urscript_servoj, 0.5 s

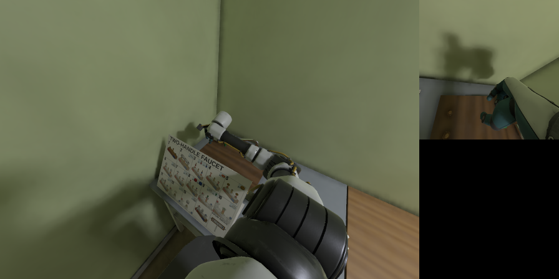R joints 4 53 98 36 -66 35, 467 -523 127, 2 5 -100, 90 -43 0, 17, tips 15 24 124, 15 69 125, 6 43 74, -10 40 66, -21 39 59. Torso joints 440. Base. Head -48 42. Camera 48 -68 689, 50 -55 -67, -74 -67 0
servoj([0.0738, 0.9285, 1.7033, 0.6260, -1.1483, 0.6149])
rq_move(211)
set_thumb([0.015, 0.024, 0.124])
set_index([0.015, 0.069, 0.125])
set_middle([0.006, 0.043, 0.074])
set_ring([-0.010, 0.040, 0.066])
set_little([-0.021, 0.039, 0.059])
set_torso([0.440])
set_base([0.000, 0.000, 0.0000])
set_head([-0.8371, 0.7331])

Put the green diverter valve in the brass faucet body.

servoj([0.0291, 1.0166, 1.6530, 0.6893, -1.0720, 0.6234])
set_middle([0.006, 0.043, 0.075])
set_ring([-0.010, 0.040, 0.067])
set_little([-0.021, 0.039, 0.060])
set_base([0.000, 0.000, -0.0001])
set_head([-0.8346, 0.7330])
